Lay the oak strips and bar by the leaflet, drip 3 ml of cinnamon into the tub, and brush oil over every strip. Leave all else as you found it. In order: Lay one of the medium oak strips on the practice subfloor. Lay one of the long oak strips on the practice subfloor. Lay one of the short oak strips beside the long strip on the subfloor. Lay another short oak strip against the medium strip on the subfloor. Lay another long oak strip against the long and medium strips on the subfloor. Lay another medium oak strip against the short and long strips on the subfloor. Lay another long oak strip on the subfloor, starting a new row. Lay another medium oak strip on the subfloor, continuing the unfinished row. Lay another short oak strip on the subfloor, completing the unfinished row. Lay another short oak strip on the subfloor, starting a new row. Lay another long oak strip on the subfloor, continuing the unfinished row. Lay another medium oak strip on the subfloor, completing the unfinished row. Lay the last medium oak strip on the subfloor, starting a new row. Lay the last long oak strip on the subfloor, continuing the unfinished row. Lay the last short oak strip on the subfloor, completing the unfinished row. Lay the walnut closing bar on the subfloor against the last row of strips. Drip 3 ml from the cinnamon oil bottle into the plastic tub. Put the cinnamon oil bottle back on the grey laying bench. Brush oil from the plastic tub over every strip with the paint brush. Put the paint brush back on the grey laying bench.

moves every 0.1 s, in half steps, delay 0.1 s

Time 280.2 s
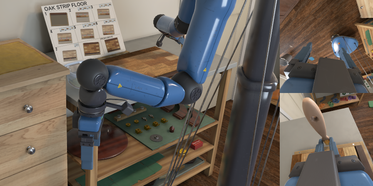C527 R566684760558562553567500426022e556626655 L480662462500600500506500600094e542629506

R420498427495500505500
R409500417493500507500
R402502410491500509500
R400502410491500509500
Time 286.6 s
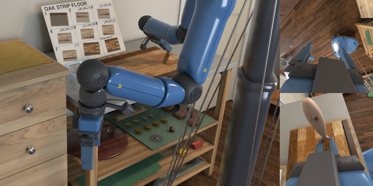C527 R549684735554568549567500426022e557630639 L480662462500600500506500600094e542629506

R594498585507500491500
R576500570507500493500
R555500551
R528500527502500498500
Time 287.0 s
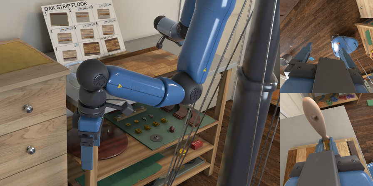C527 R569684753558562553567500426022e558628648 L480662462500600500506500600094e542629506

hold
hold
hold
hold
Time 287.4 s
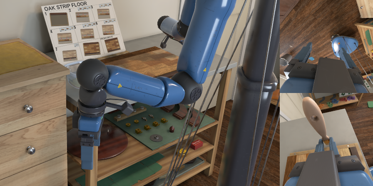C527 R573684757558561553567500426022e558627651 L480662462500600500506500600094e542629506

hold
hold
hold
R477500480498500502500
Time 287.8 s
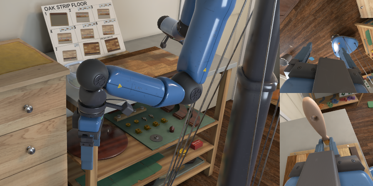C527 R573684756558561553567500426022e558627651 L480662462500600500506500600094e542629506

R452500456497500504500
R433498437495500505500
R418498427495500507500
R407500417493500507500
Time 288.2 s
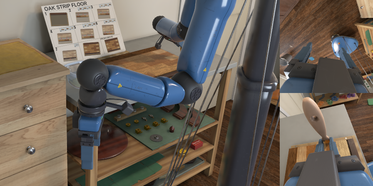C527 R563684748557564552567500426022e558629645 L480662462500600500506500600094e542629506

R402502410491500507500
R400504410491500509500
R400504410491500509500
R398504410491500509500
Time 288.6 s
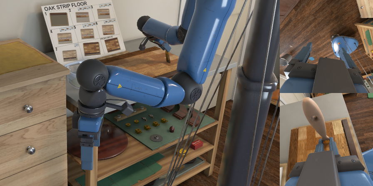C527 R542684729553569549568500426022e557630636 L480662462500600500506500600094e542629506

R398504410491502509500
R399502408491502509500
R399502408490500511500
R398502410490500511500
